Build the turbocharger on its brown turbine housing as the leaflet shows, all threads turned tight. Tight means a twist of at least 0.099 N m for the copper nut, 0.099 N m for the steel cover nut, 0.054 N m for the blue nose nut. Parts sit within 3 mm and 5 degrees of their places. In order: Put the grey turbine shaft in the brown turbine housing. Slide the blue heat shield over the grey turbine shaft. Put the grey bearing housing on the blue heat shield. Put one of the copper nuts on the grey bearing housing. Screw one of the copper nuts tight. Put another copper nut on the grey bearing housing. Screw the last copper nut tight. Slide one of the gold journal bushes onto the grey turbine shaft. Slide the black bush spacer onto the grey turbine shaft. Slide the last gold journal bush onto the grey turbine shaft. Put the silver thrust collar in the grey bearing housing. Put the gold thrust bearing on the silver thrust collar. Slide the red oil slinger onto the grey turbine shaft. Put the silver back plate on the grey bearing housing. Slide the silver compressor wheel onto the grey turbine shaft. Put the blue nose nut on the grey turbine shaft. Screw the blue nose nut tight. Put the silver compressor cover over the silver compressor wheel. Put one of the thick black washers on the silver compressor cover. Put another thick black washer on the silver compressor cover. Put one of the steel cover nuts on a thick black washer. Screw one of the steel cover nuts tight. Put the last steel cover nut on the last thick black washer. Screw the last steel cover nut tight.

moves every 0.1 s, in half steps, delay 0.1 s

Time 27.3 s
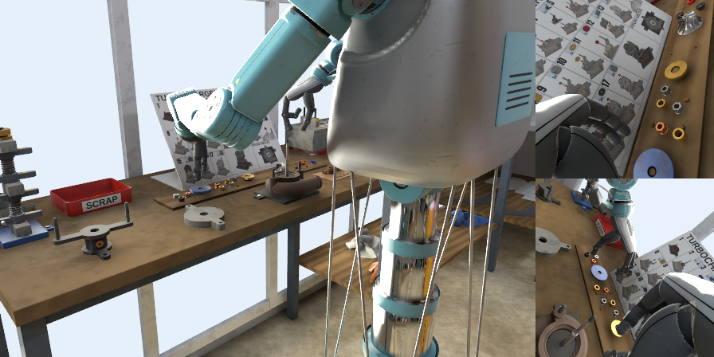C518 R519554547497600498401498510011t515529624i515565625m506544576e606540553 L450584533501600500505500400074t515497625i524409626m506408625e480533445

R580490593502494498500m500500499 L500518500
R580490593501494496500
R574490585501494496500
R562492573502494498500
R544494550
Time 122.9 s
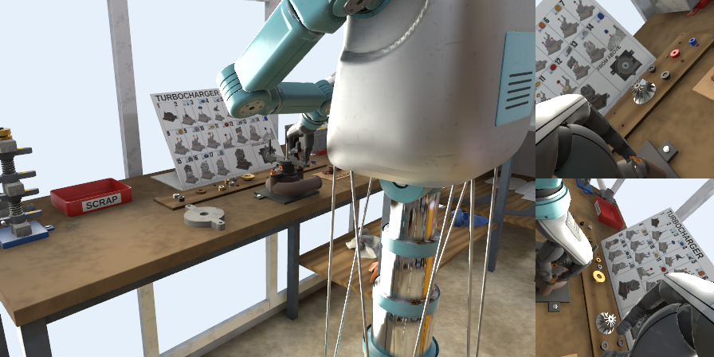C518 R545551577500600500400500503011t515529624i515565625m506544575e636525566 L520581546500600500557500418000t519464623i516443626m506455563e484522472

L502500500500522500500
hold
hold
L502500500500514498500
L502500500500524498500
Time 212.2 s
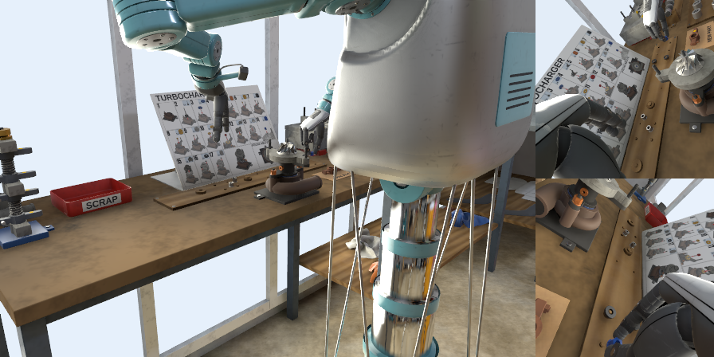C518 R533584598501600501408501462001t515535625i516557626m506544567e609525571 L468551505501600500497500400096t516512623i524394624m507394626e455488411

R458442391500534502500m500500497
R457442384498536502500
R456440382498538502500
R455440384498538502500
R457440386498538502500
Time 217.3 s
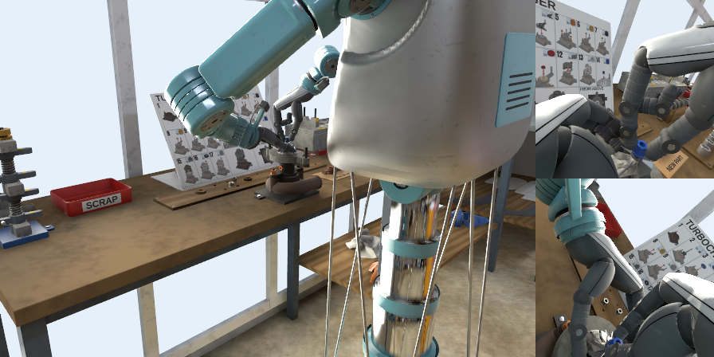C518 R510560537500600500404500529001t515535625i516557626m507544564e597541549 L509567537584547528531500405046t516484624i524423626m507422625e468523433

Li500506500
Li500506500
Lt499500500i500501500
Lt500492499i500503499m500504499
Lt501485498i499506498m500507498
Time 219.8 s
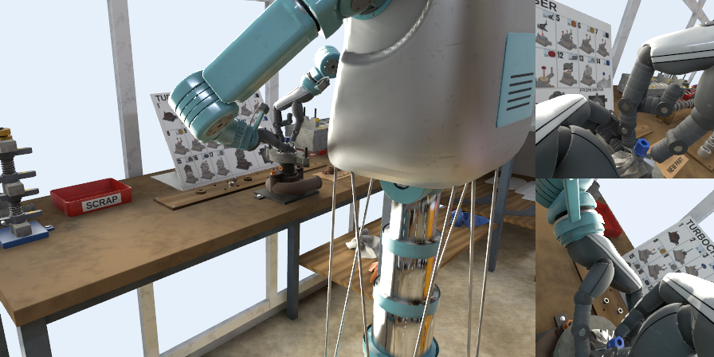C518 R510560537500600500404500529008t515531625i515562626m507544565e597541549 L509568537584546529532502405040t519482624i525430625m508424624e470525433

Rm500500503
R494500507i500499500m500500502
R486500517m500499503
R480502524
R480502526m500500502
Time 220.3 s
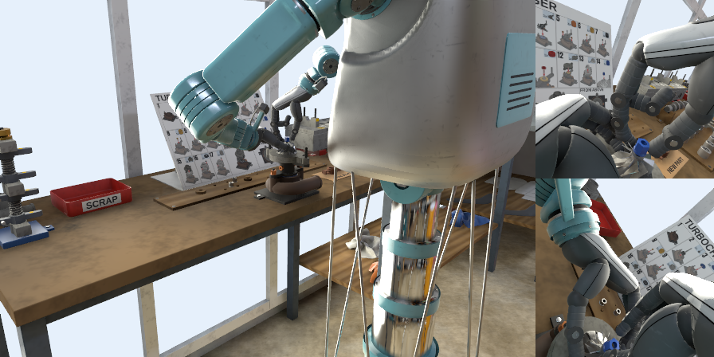C518 R509560539500600500404500529011t515528625i515564626m507542572e597540550 L509568537584546529532502405040t519482624i525430625m508424624e470525433

Rt500504499m500501502
R498500502t502505499
R506500493t502505499i499504501
R506502489t503505499i499504501
R503502486i499503500
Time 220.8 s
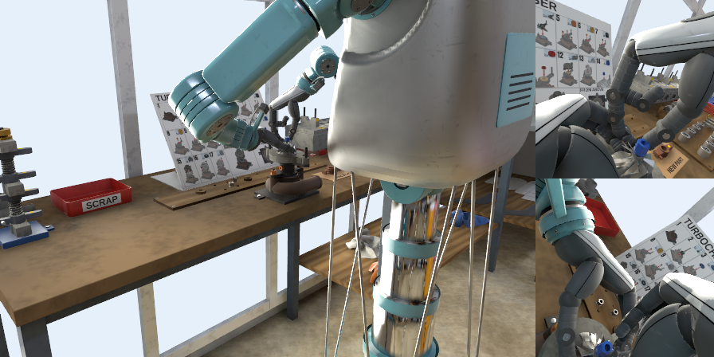C518 R508560540500600501404500529009t512529624i515563626m507543574e596540550 L509568537584546529532502405040t519482624i525430625m508425624e470525433

R499500484t505503500i500501500
R493500484i500499500
R486500487t506503500i500499500
R483500494t505505499
R481500502
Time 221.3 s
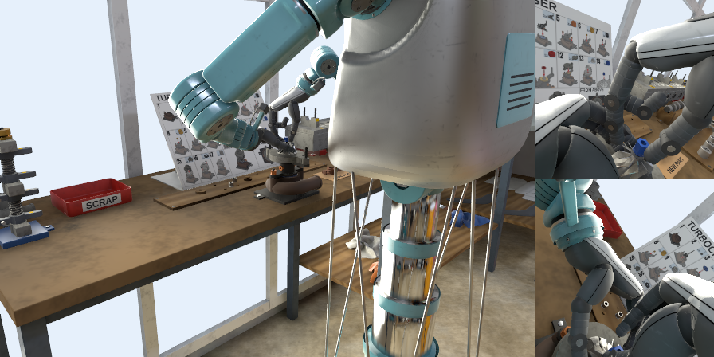C518 R507560536500600500404500529011t516527625i515564626m507543574e595540548 L509568537584546529532502405040t519482624i525430625m508425624e470525433

R485494503
R491482496t499505499
R502478498t498503499
R514482511t497499500
R515492528t497497501
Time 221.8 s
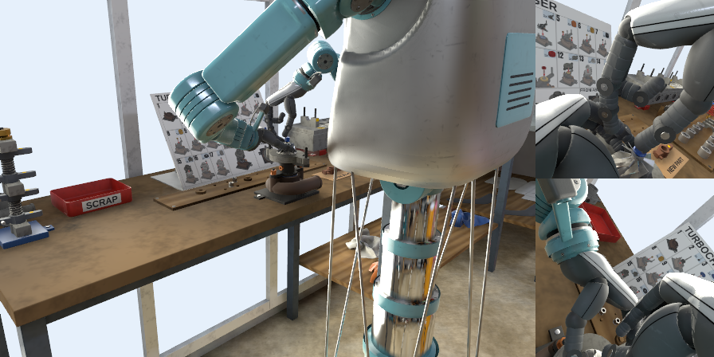C518 R506556536500600500404500529005t518533624i515564626m507543574e592539548 L509568537584546529532502405040t519482624i525430625m508425624e470525433

R503504535
R495516532
R494526517
R498524502
R506518491
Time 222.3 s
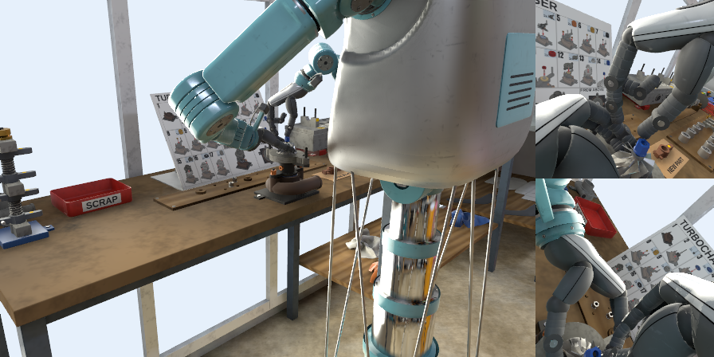C518 R506558542499600500404499529007t515530625i516561625m507543574e595539551 L509568537584546529532502405040t519482624i524430625m508425624e470525433

R511514486i499504501
R510510484i499505501
R506506483t503497500
R499502484498500500500t505497500i500502500
R493502484i500499500
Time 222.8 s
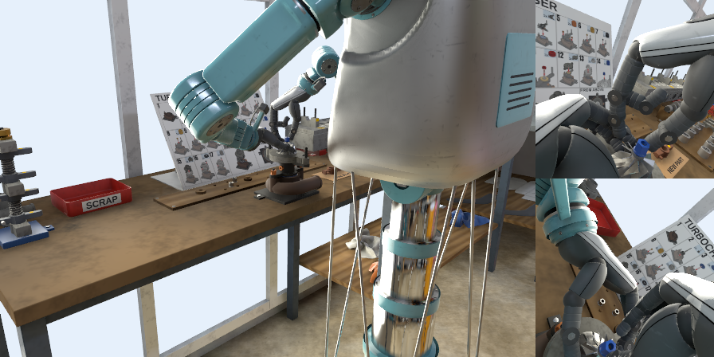C518 R508560538500600500404500529011t512528624i515565626m507543574e596540549 L509568537584546529532502405040t519482624i525430625m508425624e470525433

R488500487t506501500
R485500495
R483500502t503504500
R485496501
R491484494t499505499
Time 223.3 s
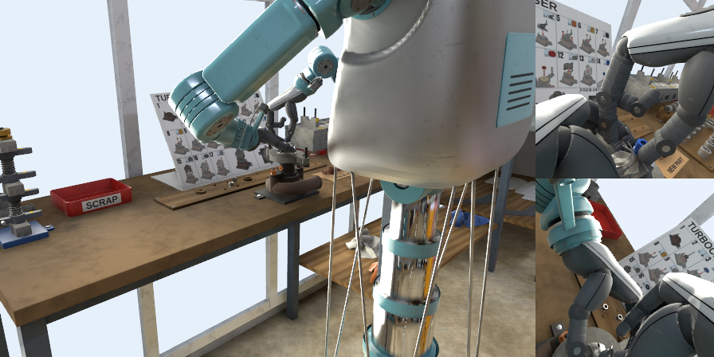C518 R505560536500600500404500529012t519527625i515564626m507543574e593540548 L509568537584546529532502405040t519482624i525430625m508425624e470525433

R500478498t497505499e493488513
R514480513t497502500e508486528
R515492528t497499500
R505504536
R493514531t499499500
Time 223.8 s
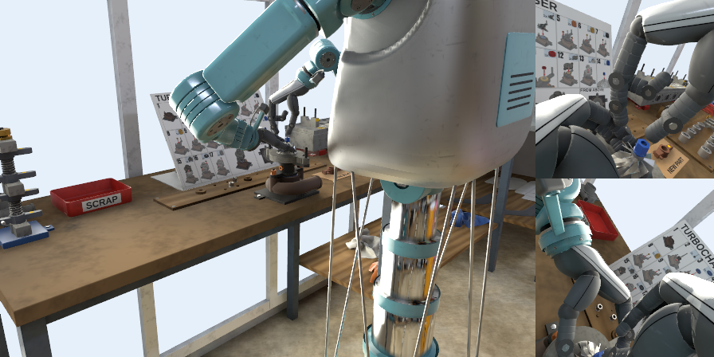C518 R507556539500600500404500529008t515530624i515564626m507543574e593538551 L509568537584546529532502405040t519482624i525430625m508425624e470525433

R492526517
R498524500
R508518490
R511512486i499505501
R509508486
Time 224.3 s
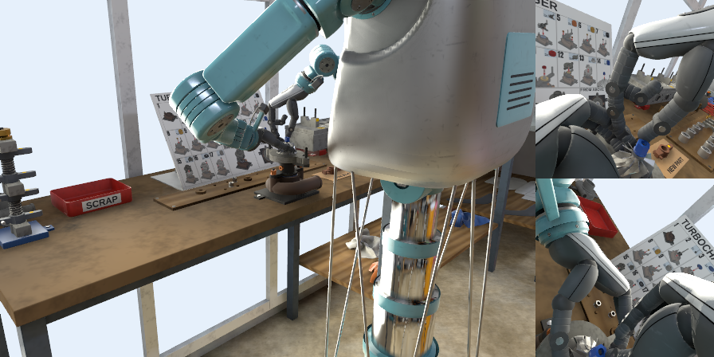C518 R507559541499600500404499529006t513532624i515561625m507543574e595538552 L509568537584546529532502405040t519482624i524430625m508425624e470525433

R506506483t504498501
R499502484t504499500i500501500
R495502487t505500500
Rt505501500i500499500
Rt504503500
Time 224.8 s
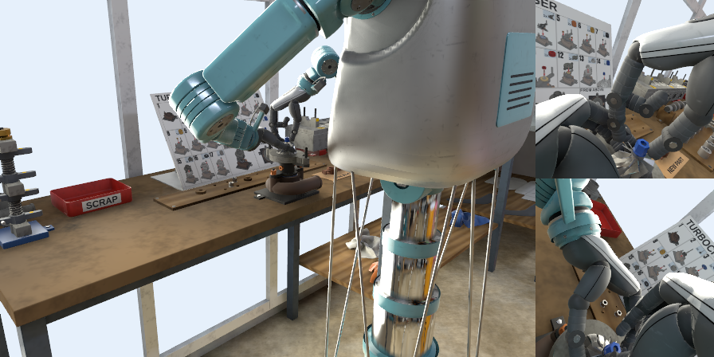C518 R508560537500600500404500529012t514527625i515565626m507543574e596539550 L509568537584546529532502405040t519482624i524430625m508425624e470525433

R498500500
Rt502505499
R496502499
R490502498t500505499
R485502501
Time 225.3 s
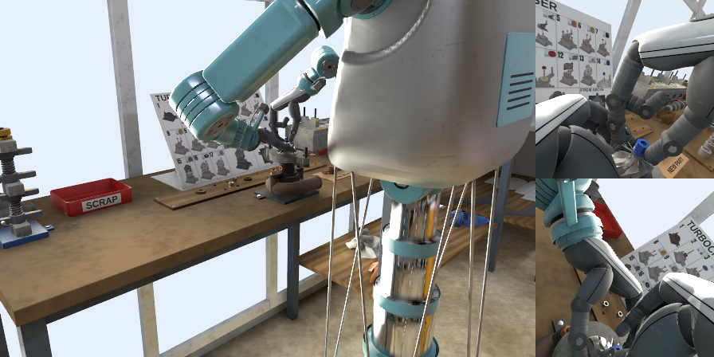C518 R508560536500600500404500529010t518528625i515564626m507543574e596540550 L509568537584546529532502405040t519482624i524430625m508425624e470525433

R483500504t498504499
R485494503
R491482496t497504499
R502478498t496504499
R514482511t498500500
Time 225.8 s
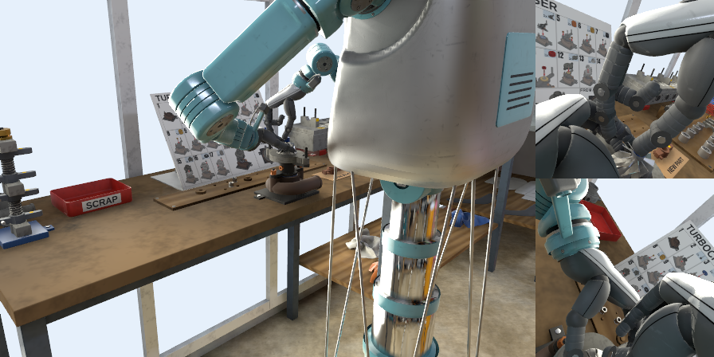C518 R505557535500600500404500529007t516532624i515564626m507543574e592539549 L509568537584546529532502405040t519482624i525430625m508425624e470525433

R515492528t499498501
R504502538
R495516532
R492526517
R498524500t501499500
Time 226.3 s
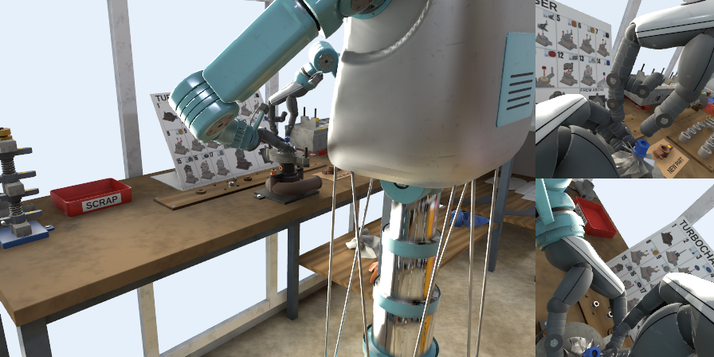C518 R506557542500600500404500529008t514530625i515563625m507543574e594538552 L509568537584546529532502405040t519482624i524430625m508425624e470525433

R506518489
R511514486i499504501
R509508486i499505501
R506506483
R500504482t504498500i500502500
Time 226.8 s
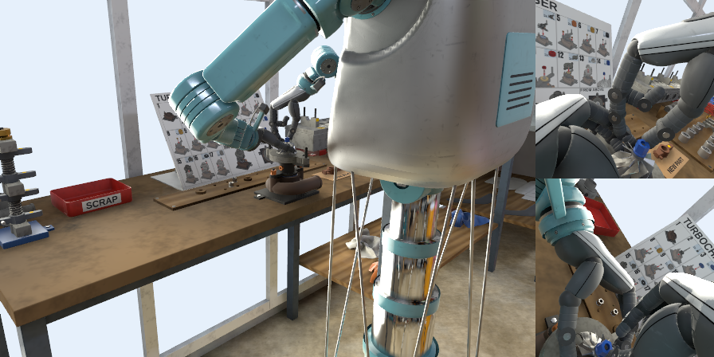C518 R508560539500600500404500529010t512530624i515565626m507543574e596539551 L509568537584546529532502405040t519482624i524430625m508425624e470525433

R493502484i500499500
R486500489t505501500
R483500494
R484500501t503504499
R485494501t502506499
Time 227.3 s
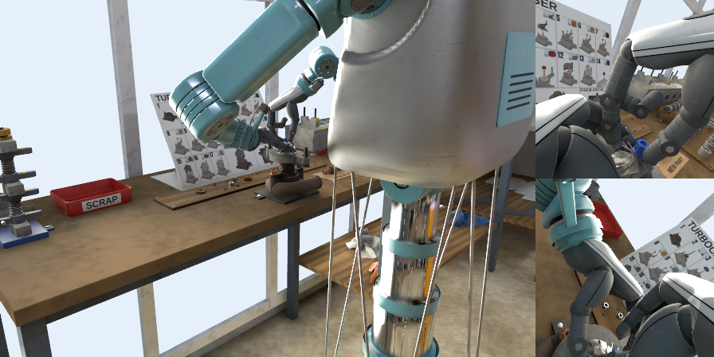C518 R506560536500600500404500529014t517525625i515564626m507543574e594540549 L509568537584546529532502405040t519482624i524430625m508425624e470525433

R491482494t500507499
R500476498t498507499
R512480513t498503499
R515492528t498499500
R505504536
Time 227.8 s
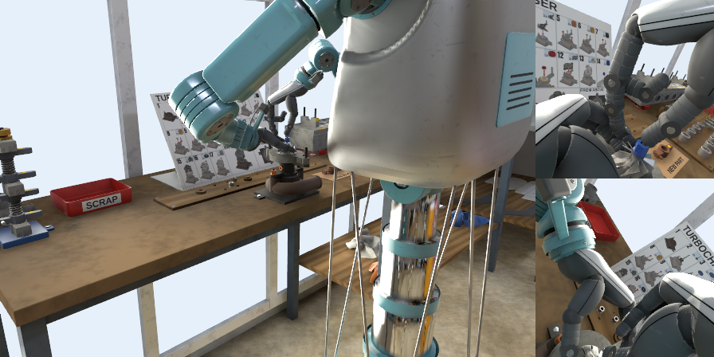C518 R507556537500600500404500529007t517532624i515564626m507543574e592539550 L509568537584546529532502405040t519482624i524430625m508425624e470525433

R496516530
R492526517
R498524502
R508518491i500503500
R511514486
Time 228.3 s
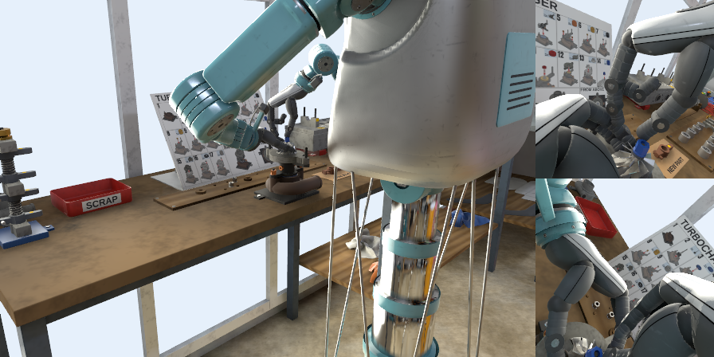C518 R506559541499600500404499529006t515531624i516560625m507543574e595538551 L509568537584546529532501405040t519482624i524430625m508425624e470525433

R509510486i499505501
R505504485t502498501
R499502484t503499500
R491502484t504499501i500499500
R486502487t505501500
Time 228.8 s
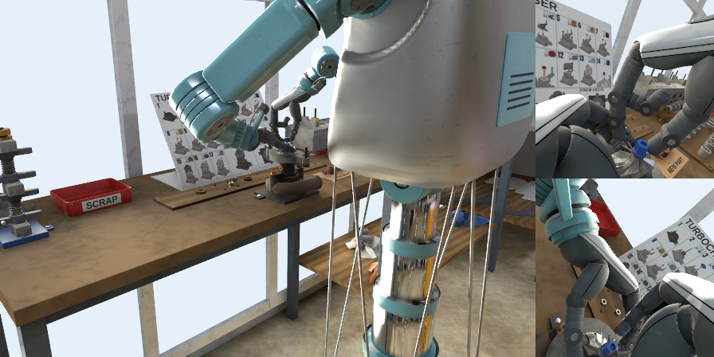C518 R508560538500600500404500529012t512527625i515565626m507543574e596540550 L509568537584546529532502405040t519482624i524430625m508425624e470525433

R485500495
R484500501t503505499e487494503
R485494501t502506499
R489482494t500508499
R498476498
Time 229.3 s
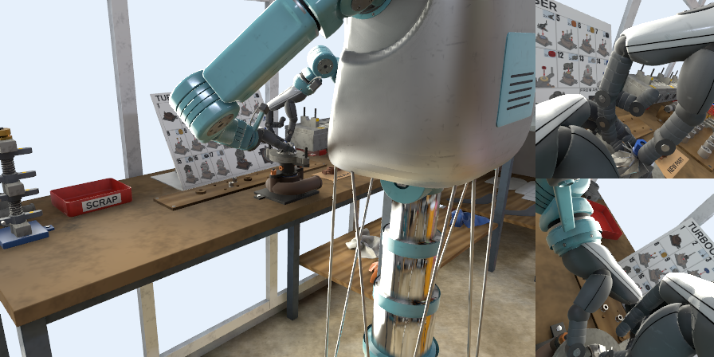C518 R505558536500600500404500529010t518529625i515564626m507543574e592539549 L509568537584546529532502405040t519482624i524430625m508425624e470525433

R512480511t498504499
R515490528t498499500
R504502538
R495516532
R492526517
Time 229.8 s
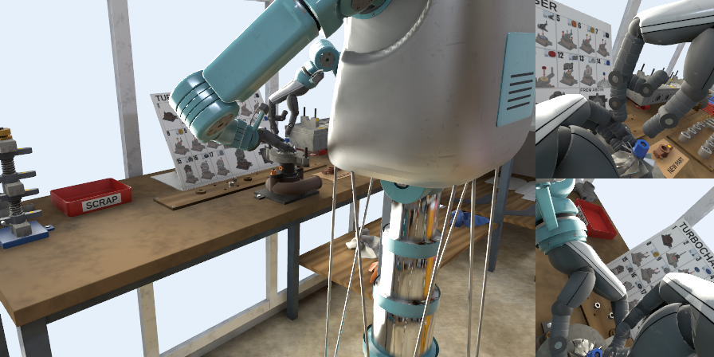C518 R507556541500600500404500529008t516531624i515564626m507543574e594538552 L509568537584546529532502405040t519482624i524430625m508425624e470525433

R495526505
hold
Ri499505501
Ri499506501
Ri499507501
R505514497i499508502
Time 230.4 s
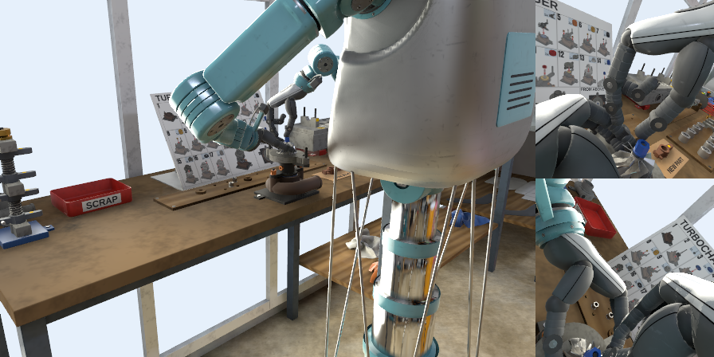C518 R506559542499600500404499529006t516530625i516559624m507543574e595538552 L509568537584546529532501405040t519482624i524429625m508425624e470525433

R510514490i499509502
R512514484i499509502
R509512486t501498500
R505510485t503497500
R499504484t504498500
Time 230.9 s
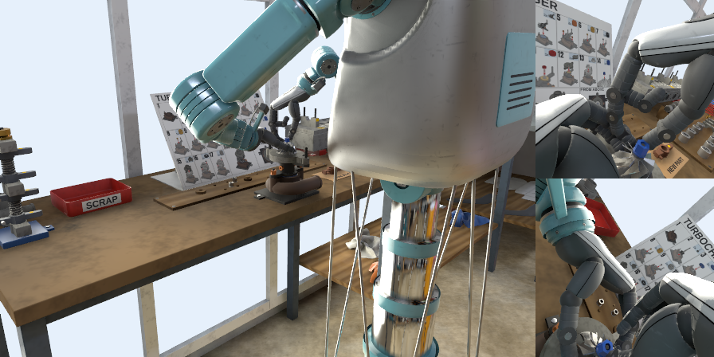C518 R508560539500600500404500529011t512530624i515567626m507543574e596539551 L509568537584546529532501405040t519482624i524430625m508425624e470525433

R493502484i500499500
R486500489t505501500i500496499
R485500495t504503500i500495499
R484500501t503505500
R486494499
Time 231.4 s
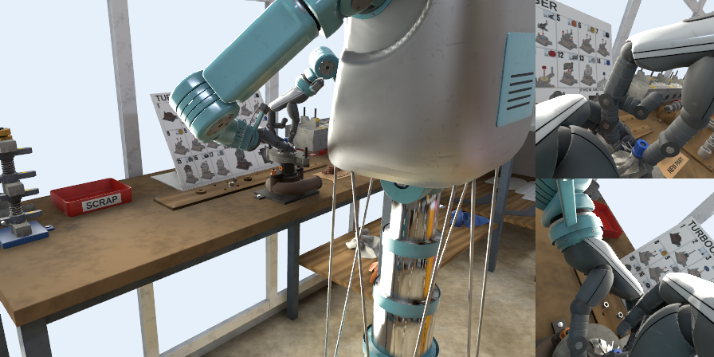C518 R506560537500600500404500529015t517525625i515565625m507543574e595540549 L509568537584546529532502405040t519482624i524430625m508425624e470525433

R489482494t500507499
R498476498t499507499
R512480513t498504499
R515492528t498500500
R505504536t498498500
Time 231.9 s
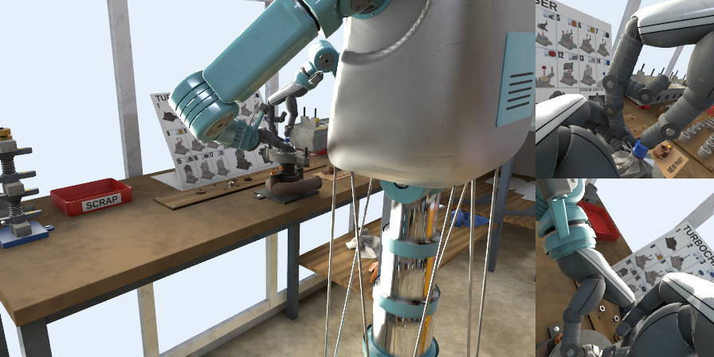C518 R507556537500600500404500529007t517532624i515564625m507543574e593539549 L509568537584546529532502405040t519482624i524430625m508425624e470525433

R496516530
R492526517
R498524502
R506518491
R511514486i499505501
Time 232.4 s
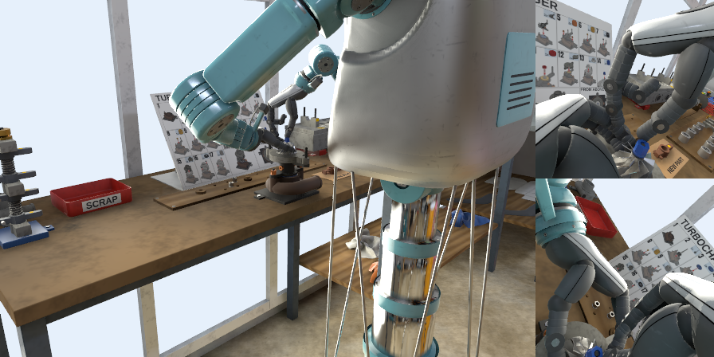C518 R506559541499600500404499529007t515530624i516560624m507543574e595539551 L509568537584546529532501405040t519482624i524430625m508425624e470525433

R512510484
R505506485i500504501
R499502484t504499501i500502501
R491500486t504500500i500499500
R486500489t505501500
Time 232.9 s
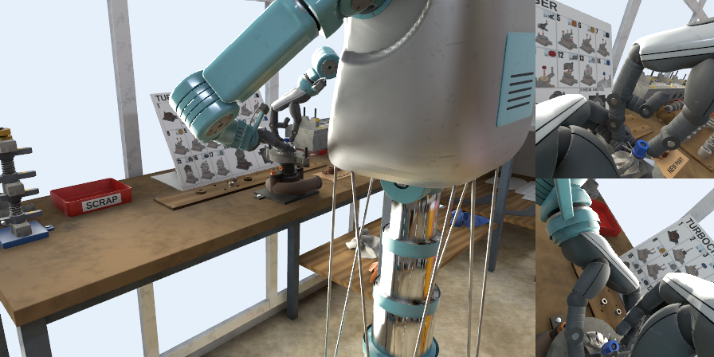C518 R508560538500600500404500529012t513527625i515566626m507543574e597540549 L509568537584546529532502405040t519482624i524430625m508425624e470525433

R485500495t504503500
R484500501t503505499
R485494501t502507499
R489482494t500508498
R498476498t499508498
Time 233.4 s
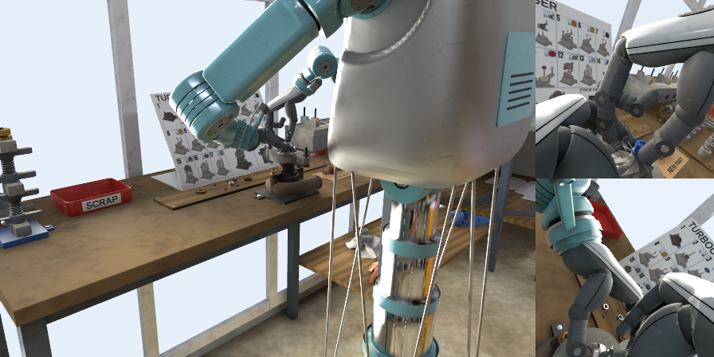C518 R505560536500600500404500529012t519527625i515564625m507543574e593540548 L509568537584546529532502405040t519482624i524430625m508425624e470525433

R512480513t498504499
R515492528t498499500
R503502535t498497501
R494514529
R493526515
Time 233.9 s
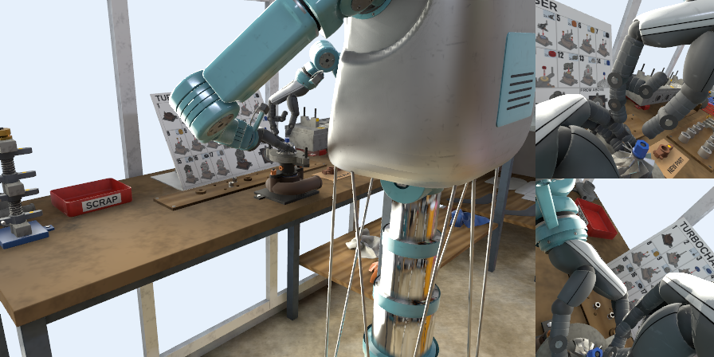C518 R507557541500600500404500529008t516531624i515564625m507543574e594539551 L509568537584546529532502405040t519482624i524430625m508425624e470525433

R500526500
R508520491
R511514486i499505502
R509510486e508502500
R505506485i500504501
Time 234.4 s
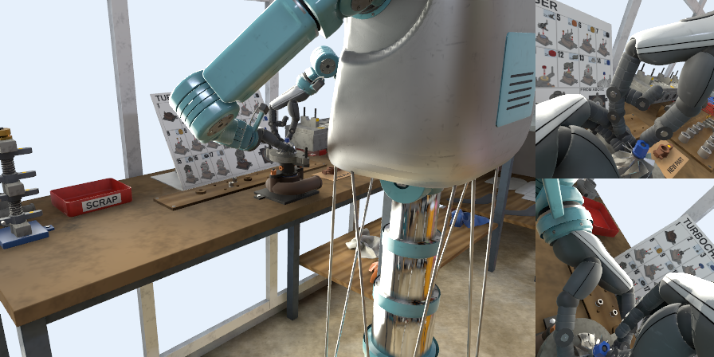C518 R508560540500600500404500529008t513530624i515563626m507543574e596540550 L509568537584546529532501405040t519482624i524430625m508425624e470525433

R499502485t504499500i500502500
R493502484t504500500i500500499
R486500487t505501500
R485500495i500499500
R484500501t503505499
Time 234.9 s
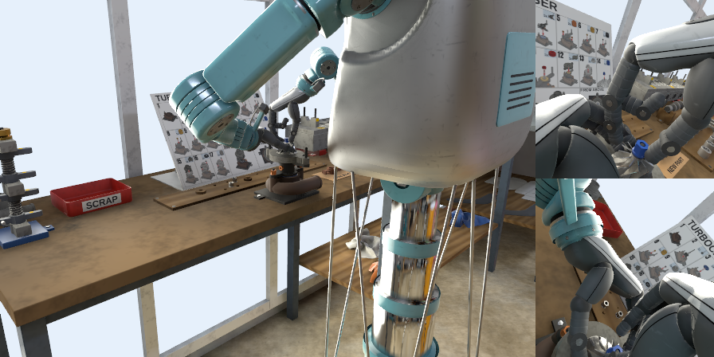C518 R507561537500600500404500529013t515526625i515564625m507543574e595540549 L509568537584546529532502405040t519482624i524430625m508425624e470525433

R485494501
R489482494t500507499
R491478492t499507499
R495488495t498504499
Rt498500500
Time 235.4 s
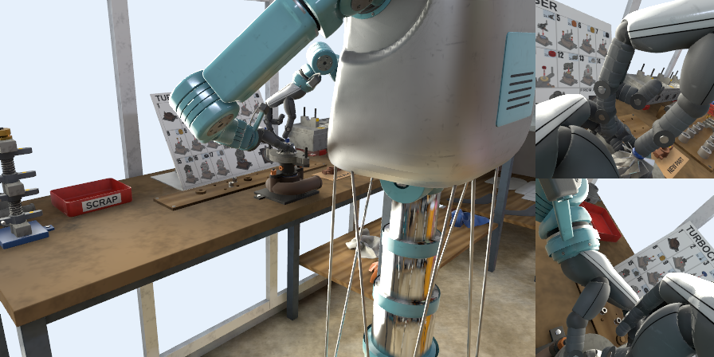C518 R505557535500600500404500529008t517531624i515564626m507543574e592539548 L509568537584546529532502405040t519482624i524430625m508425624e470525433

Rt498498500
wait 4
R499502504
hold
hold
hold
R510494512
R517490526
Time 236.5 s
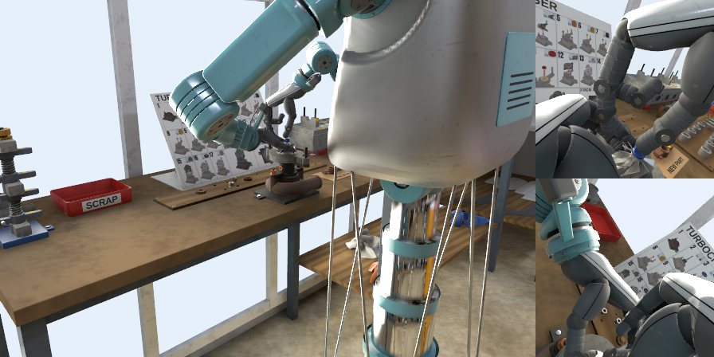C518 R505557535500600500404500529009t515530624i515564626m507543574e591539548 L509568537584546529532502405040t519482624i524430625m508425624e470525433

R511496535
R499508535
R493520523
R494526509
R503522497
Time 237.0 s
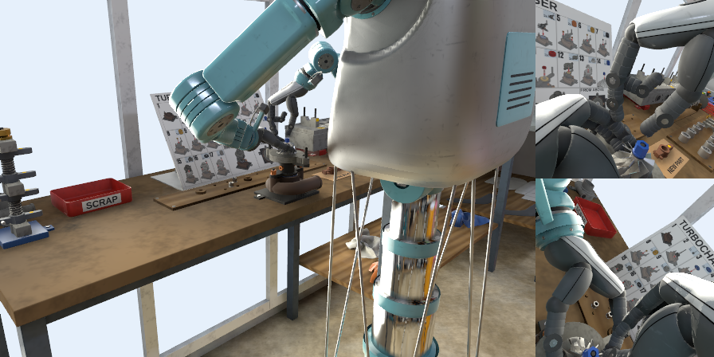C518 R506557542500600500404500529008t515530624i516563625m507543574e595538552 L509568537584546529532502405040t519482624i524430625m508425624e470525433

R511518488
R511512486i499505501
R507508485
R501504486i499503500
R495502485t504499501i500501500
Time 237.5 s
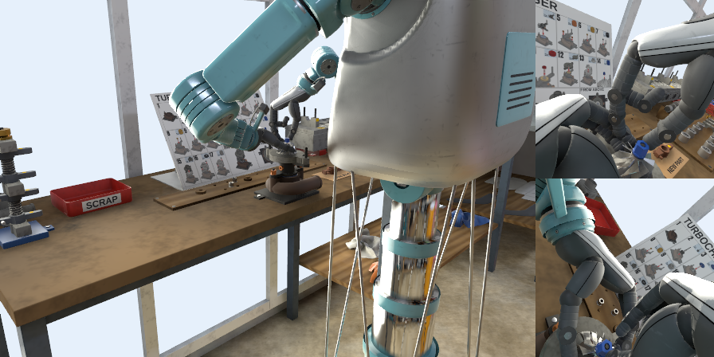C518 R508560540500600500404500529009t513530624i515564626m507543574e597540550 L509568537584546529532502405040t519482624i524430625m508425624e470525433

R489500485i500499500
R486500491t505502500
R482500498
R483498502t503506499
R486488497t501508499
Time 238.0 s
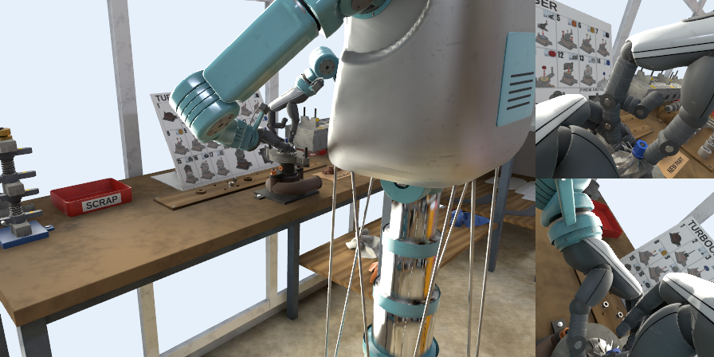C518 R506560537500600500404500529015t516524625i515564626m507543574e594540549 L509568537584546529532502405040t519482624i524430625m508425624e470525433

R493476494t500509498
R505476505t498509498
R514484519t498502499
R509498533t498498501
R499508535t498497501
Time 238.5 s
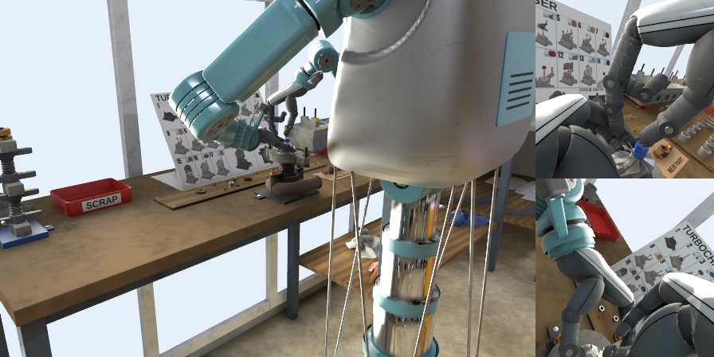C518 R507556538500600500404500529006t516533624i515564626m507543574e594539550 L509568537584546529532502405040t519482624i524430625m508425624e470525433

R493520523
R494528509
R503524497t500499500
R511518488i499504501
R511512486i499506501
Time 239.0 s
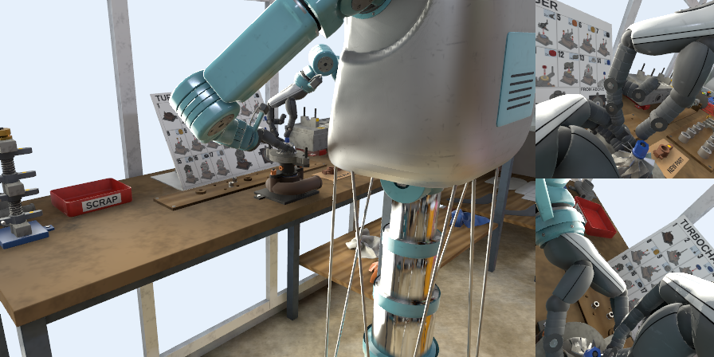C518 R506559542499600500404499529006t515530625i516560624m507543574e595539551 L509568537584546529532501405040t519482624i524429625m508425624e470525433

R509508486
R503504484i500504501
R495502485t504499500i500501500
R488502487t504500500i500499500
R486500491t505502500
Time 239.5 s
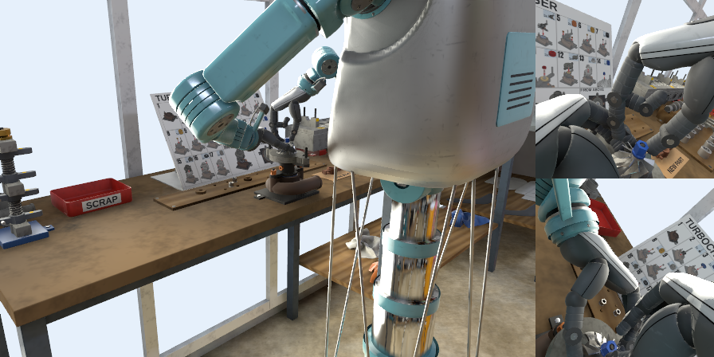C518 R508560538500600500404500529012t512528625i515566626m507543574e596540549 L509568537584546529532502405040t519482624i524430625m508425624e470525433

R482500496t504504499
R484498501t504506499
R486488497t502508499
R493478494t500509498
R505476505t498509498
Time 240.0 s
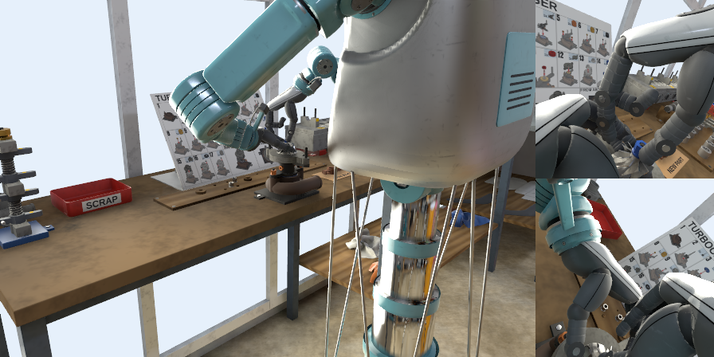C518 R505559536500600500404500529013t519526625i515564626m507543574e593540548 L509568537584546529532502405040t519482624i524430625m508425624e470525433

R514484519t497502500
R509498533t498498501
R499508535t498497501
R493520523t499498500
R494528509
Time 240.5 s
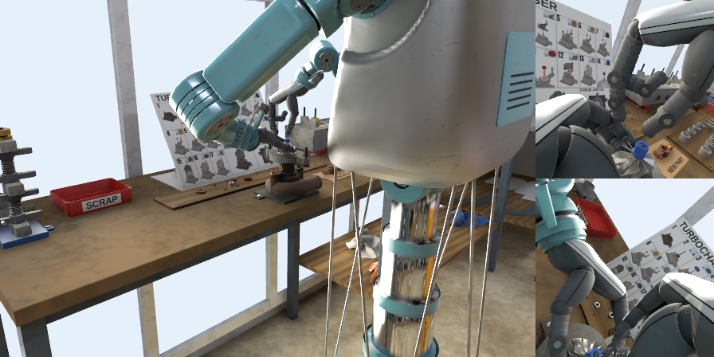C518 R507557541500600500404500529008t516531624i515564626m507543574e594539551 L509568537584546529532502405040t519482624i524430625m508425624e470525433

R503524497
R511518488
R512512484i499505501
R509508486i499505501
R503506486t503499501
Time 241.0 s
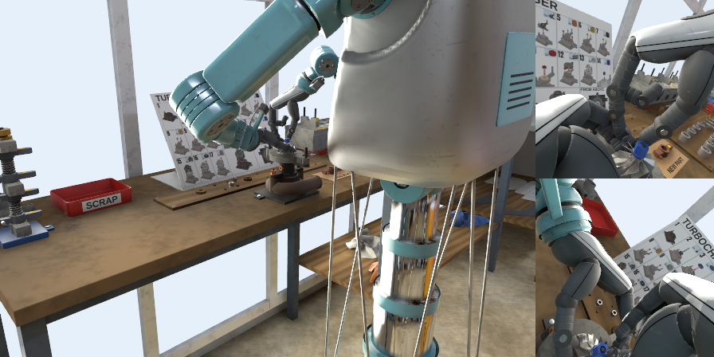C518 R508560540500600500404500529007t513531624i515562625m507543574e596540550 L509568537584546529532501405040t519482624i524430625m508425624e470525433

R497502485t504499501i500501500
Ri500499500
Rt505502500
R497502497t505503499
Rt504504499
